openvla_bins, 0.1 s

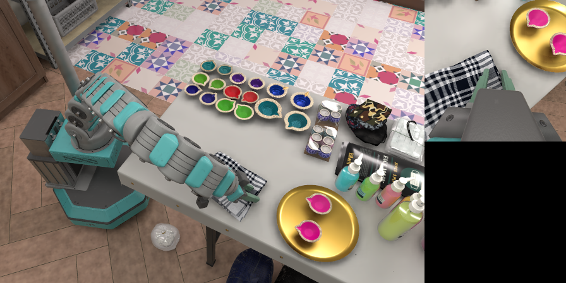R 113 147 935, 54 31 78, 38 74 -55, 27. Camera 856, 0 -59 -80

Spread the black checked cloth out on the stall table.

128 128 128 128 128 128 89
